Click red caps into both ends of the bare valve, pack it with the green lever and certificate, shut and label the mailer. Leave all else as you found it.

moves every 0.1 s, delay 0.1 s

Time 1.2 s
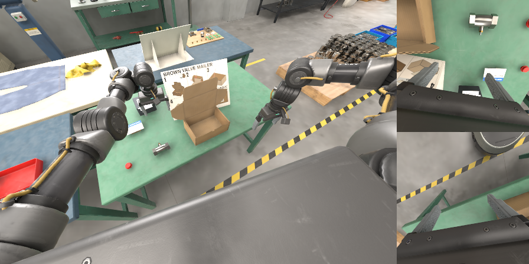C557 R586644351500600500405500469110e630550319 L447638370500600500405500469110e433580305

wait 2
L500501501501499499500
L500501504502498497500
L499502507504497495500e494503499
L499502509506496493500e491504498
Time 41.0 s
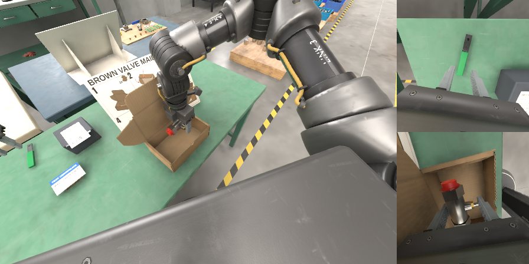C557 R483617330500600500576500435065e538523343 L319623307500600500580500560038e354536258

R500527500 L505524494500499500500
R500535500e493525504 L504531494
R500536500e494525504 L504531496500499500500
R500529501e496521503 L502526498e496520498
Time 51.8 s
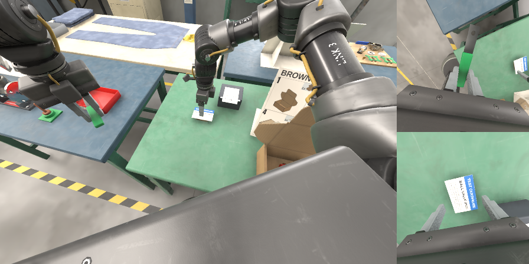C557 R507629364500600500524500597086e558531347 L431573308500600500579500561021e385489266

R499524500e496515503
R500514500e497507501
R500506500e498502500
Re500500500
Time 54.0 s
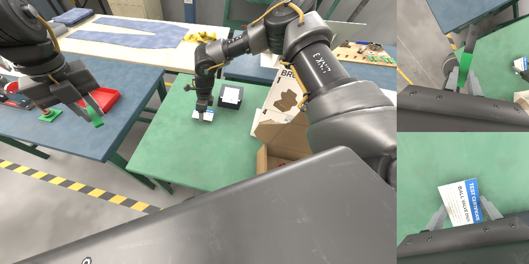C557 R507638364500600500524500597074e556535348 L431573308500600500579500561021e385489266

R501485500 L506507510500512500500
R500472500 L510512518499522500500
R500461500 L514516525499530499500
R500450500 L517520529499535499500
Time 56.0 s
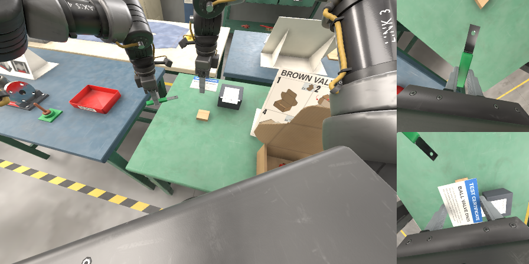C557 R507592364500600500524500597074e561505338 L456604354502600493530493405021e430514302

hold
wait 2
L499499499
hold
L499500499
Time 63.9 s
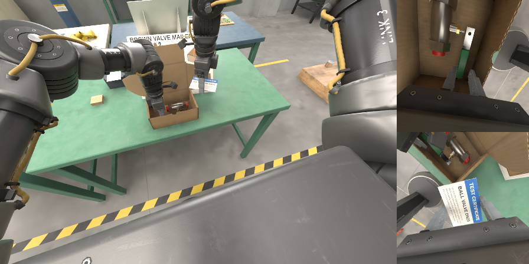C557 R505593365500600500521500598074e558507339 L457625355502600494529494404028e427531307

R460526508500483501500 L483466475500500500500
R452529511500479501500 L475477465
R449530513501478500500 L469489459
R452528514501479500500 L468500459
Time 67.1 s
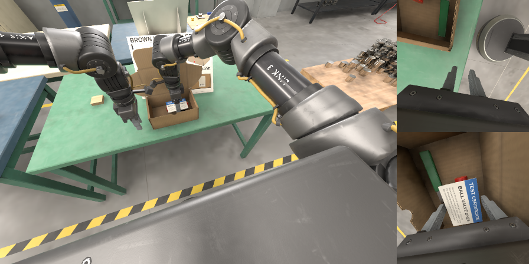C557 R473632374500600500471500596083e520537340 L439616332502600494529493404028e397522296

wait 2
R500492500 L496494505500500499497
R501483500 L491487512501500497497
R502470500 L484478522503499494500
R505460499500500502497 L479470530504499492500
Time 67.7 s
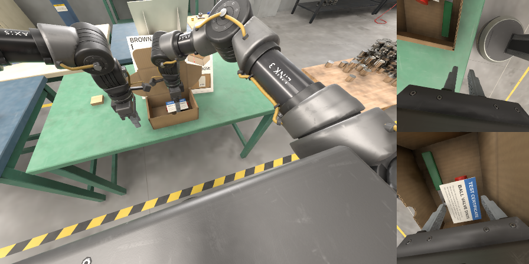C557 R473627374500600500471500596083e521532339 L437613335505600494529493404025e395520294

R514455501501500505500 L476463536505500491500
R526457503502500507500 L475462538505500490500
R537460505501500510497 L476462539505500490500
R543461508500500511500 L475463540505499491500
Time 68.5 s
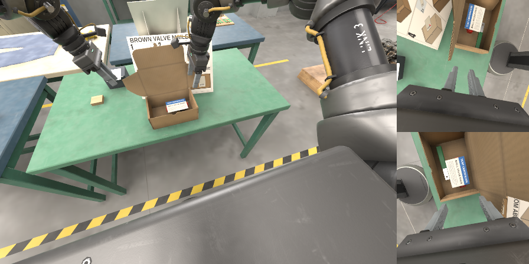C557 R496594380478597502472491596074e561513342 L417585366531595508529498404025e399515294

R525478540493500508497 L499507516502500497500
R521487540492500506500 L501508507
R511497530494499504497 L501505502
R503505519497499503500
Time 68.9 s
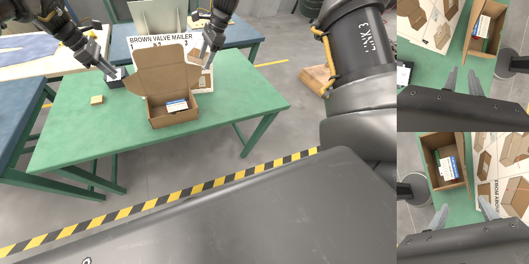C557 R508584398466594492472498596065e557515342 L416586373536593510528500404025e405521299

R501508509498500501497
R500506502
R500502500500500500497
hold
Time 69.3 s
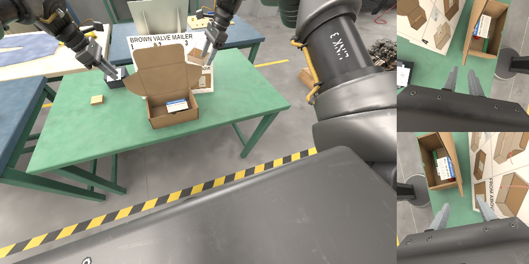C557 R509587401464593489471500596062e554518343 L416587374536593511528500404025e405521299

R499500499500500500497
hold
R500500500500500500497
hold
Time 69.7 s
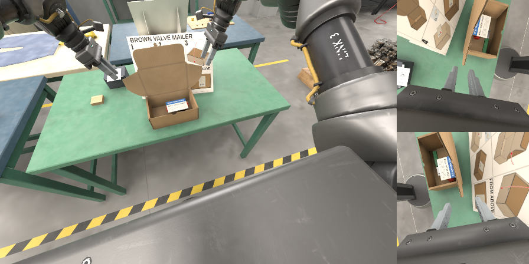C557 R509587401464593489471500596056e554518344 L416587374536593511529500404025e405521299

R500499500501500500497
hold
R500500500500500500497
hold
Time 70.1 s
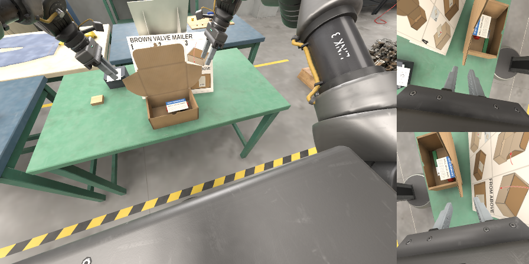C557 R509587401464593490471500596050e555518343 L416587374536593511529500404025e405521299

R500500500500500500497
hold
R500499499500500500497
hold
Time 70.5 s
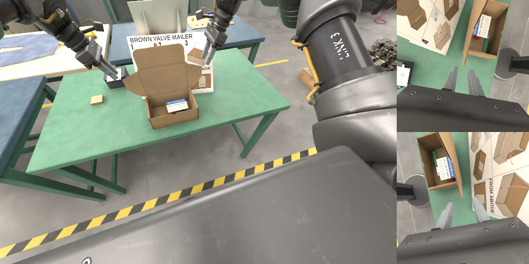C557 R509587402464593489471500596044e555518343 L416587374536593511529500404025e405521299

R500500500500500500497
hold
R500500500500500500497
hold
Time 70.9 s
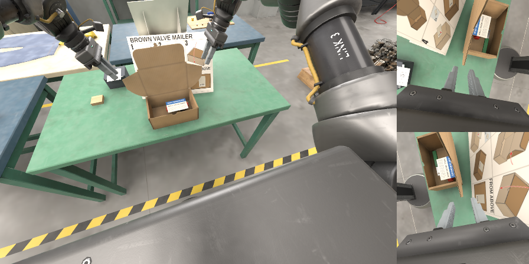C557 R509587401464593489471500596035e554518344 L416587374536593511529500404025e405521299

R500500499500500500497
hold
R500500500500500500494
R498504500 L501504500
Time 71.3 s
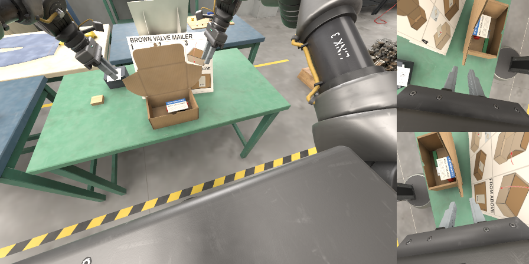C557 R509587401464593489471500596032e555518344 L416587374536593511529500404025e405521299

R496509498 L503510500
R493517497 L505518501
R490523496 L508523502
R491522497 L508522502
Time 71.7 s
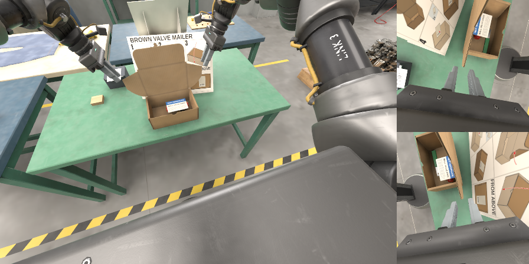C557 R507591401464593489471500596026e555520344 L418591374536593511529500404025e404523300

R494516498 L506515502
R497508499 L503507501
hold
hold
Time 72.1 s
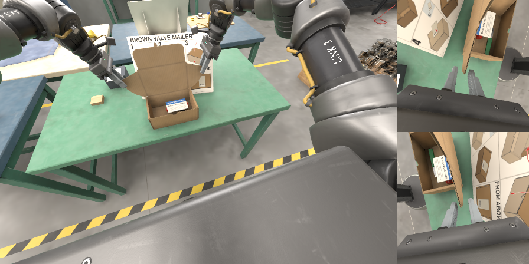C557 R504598400464593489471500596026e555524345 L420598374536593510528500404025e404527300

R500500500500500500474 L499500500500499500475
R500500500
L500500500
hold
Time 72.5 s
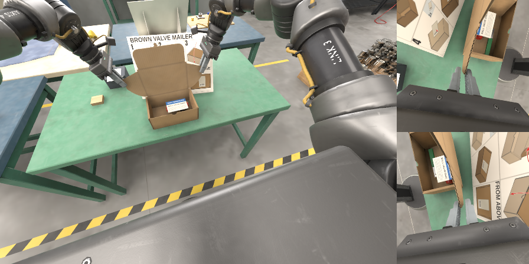C557 R504598400464593489471500596006e555524346 L420598375536593511529500404005e404527301

hold
hold
R500500498500504500500 L501500498500496500500
R501500494500510500500 L503500494500491500500
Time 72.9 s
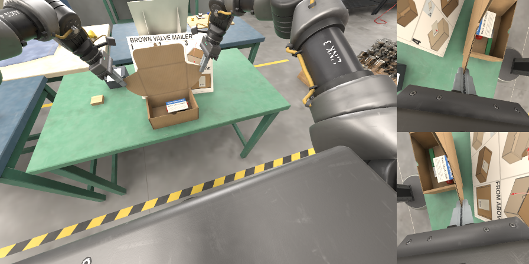C557 R504598399464593489473501596002e556524346 L420598374536593511531499405002e403527300

R501500489500517500500 L505500490500484500500
R501500485500523500500 L508500487500477500500
R499500483500526500500 L510500487500474499500
R498500483500528501500 L512500487501472499500
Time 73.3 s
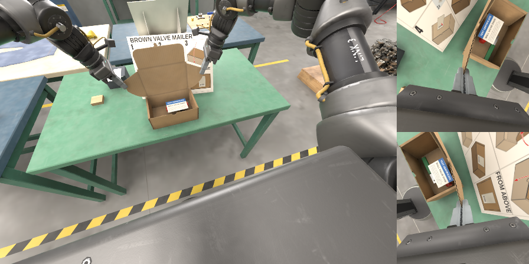C557 R505598395463593500499500600002e567524346 L422598370530593520555500416002e392526295

R496500482500528501500 L514500488500471499500
R494500482500529501500 L515500489500471499500
R492500483499529501500 L516500491500471499500
R490500484499528501500 L517500492500471499500
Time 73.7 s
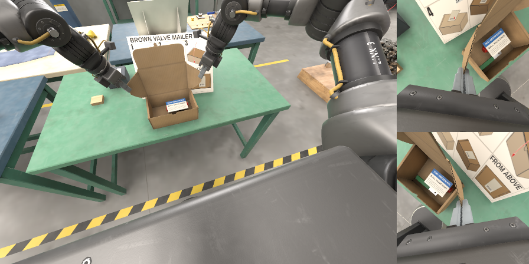C557 R503598387467593518546499589001e579526344 L428598364518593533587501451002e383528290

R489500484499528500500 L518500493500471499500
R488500485500528501500 L518500495501472499500
R486501485501528501500 L519501496502471500500e524489511
R486502485503528502500 L519502496504472500500e529483511
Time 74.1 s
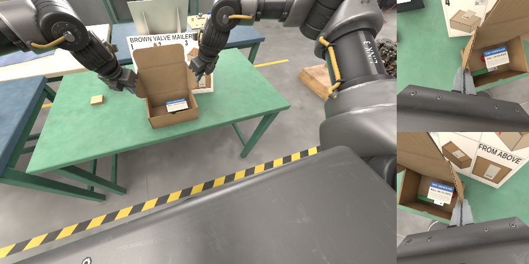C557 R498598381477592531579499562001e572525345 L436598362503592538600500492002e391527294

R486504485506526504500e473492500 L519504496507473500500e530482510
R487507485509523505500e472487498 L518507495511476501500e532483510
R490510485512518506500e473488497 L515510493514481502500e530486509
R495513486514513507500e473490496 L511512491516487503500e529491508
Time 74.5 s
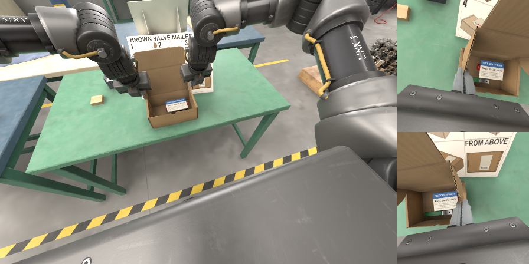C557 R493601375485585550595500530001e560521345 L443601360486585550596500527002e404520298

R499514488515507506500e476497498 L507513491516493504500e527494507
R501515490516502505500e477505500 L504514491516497505500e527501509
R502515491515500504500e472505499 L503514491515500505500e525507510
R503515492514499504500e466502496 L502513492514501505500e529507510
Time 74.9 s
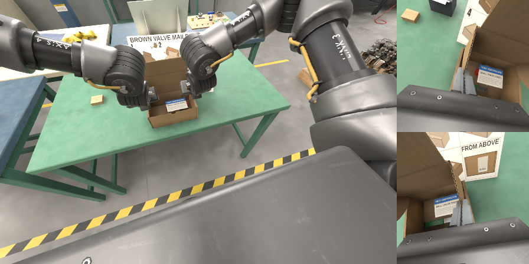C557 R493606371481570569597502524001e550521344 L445607356478570568594498533002e414520302

R502512494511499503500e467501495 L501510494510501504500e529504507
R502508496507499501500e475501495 L501506496507501503500e523501505
R501504497503499500500e487500497 L501502498e512500502
hold
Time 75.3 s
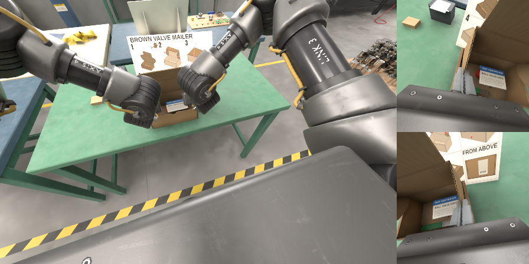C557 R494610369478560577597502526001e540521342 L445610354476560576595497532002e423521304

hold
R501501499500500500540
R501501499500500500540
R500501499500499500540
R500501500500499499535 L500500500
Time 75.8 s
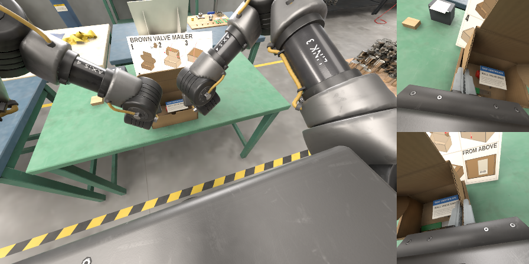C557 R494610369478560577597502526020e539521342 L445610355476561576595498532002e423521304

hold
R501500500500500500500
hold
R501498499
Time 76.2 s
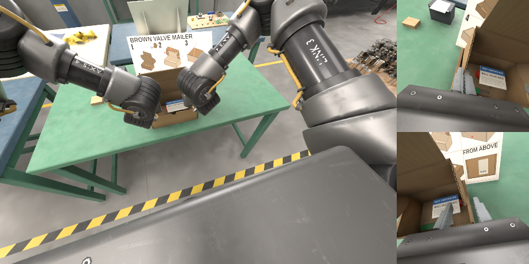C557 R494610369478560577596502526048e539521342 L445610355476561576595498532002e423521304

R502495496500501500500
R504489491499502501500e490482490
R506483487497505503500e487470484
R509475487494511507500e497463482
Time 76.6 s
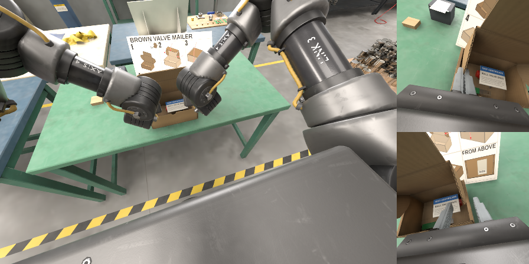C557 R495608367478560577597503525048e537518340 L445610355476560576595498532002e423521304

R511468489491517511500e511462484
R511463492488522514500e524461484
R508460495486524516500e533462484
R503457498486525517500
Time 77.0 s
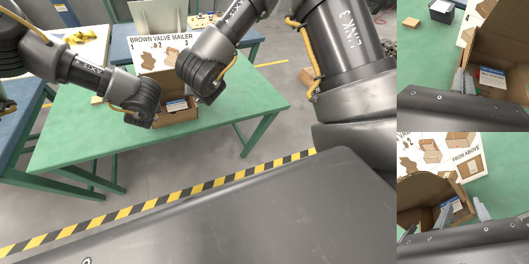C557 R499593362487568572597522496048e544498332 L445610355476560576595498532002e423521304

R497455501486526517500
R490457505485526518500
R482461509486525517500
R473469514486525517500
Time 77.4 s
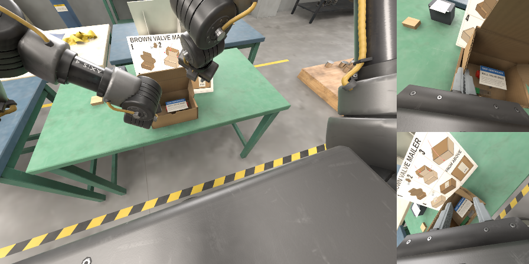C557 R497574363493580560580541455048e554489326 L445610355476560576595498532002e423521304

R465478518486525517500
R462489522487523516500
R462497523489521514500
R471506518491518512500e476515507
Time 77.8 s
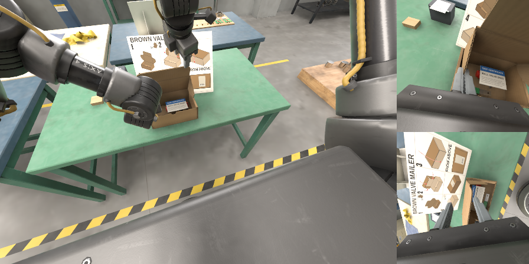C557 R482566371492589545547544423048e545493328 L445610355476560576595498532002e423521304

R481513510492514509500
R493518499494509506500
R500520490496504503500
R504521488497501500500
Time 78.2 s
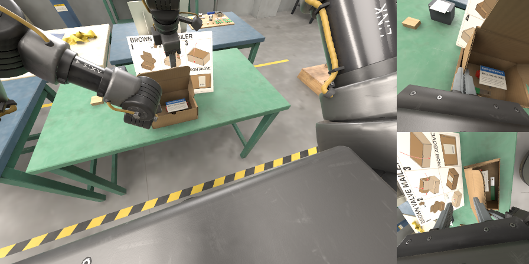C557 R476572374489592537527539412048e541498331 L445610354476560576595498532002e423521304

R504522489496500499500
R503525493494500498500
R501529498494500498500
R500531501494500498500
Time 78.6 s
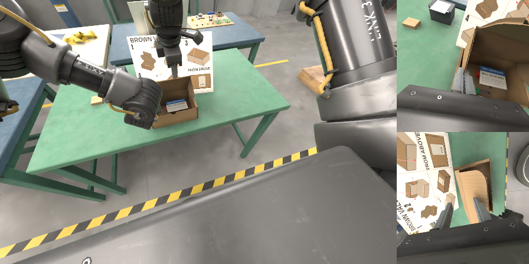C557 R477581370491595530527532409048e541503335 L445610355476560576595498532002e423521304

R500530503495500498500
R499527505496500499500
R499524506497500499500e493512504
R499519506498499499500e493510503
